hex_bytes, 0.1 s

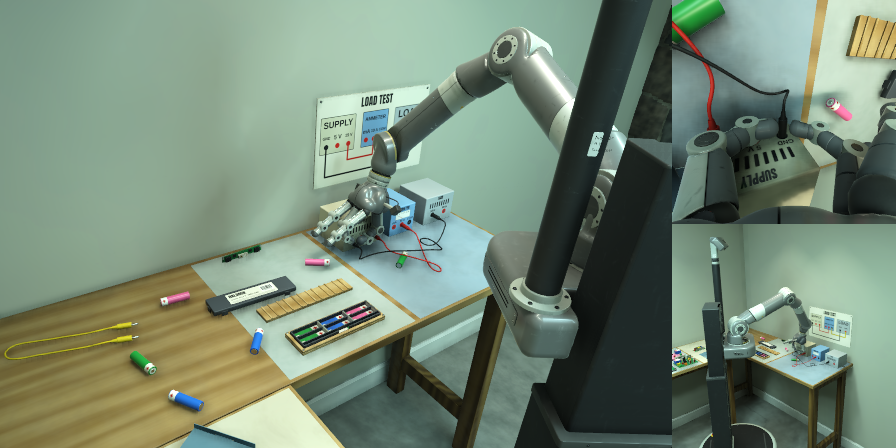R 95 718 1246, -27 94 -20, -76 -34 -56, 13, tips 0 -19 158, 30 122 159, 0 17 160, -30 121 160. Base. Camera 753, 3 47 88, 100 -6 0

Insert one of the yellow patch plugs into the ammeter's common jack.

800800800800800800EAF800800800800800800800800800800800800800800800
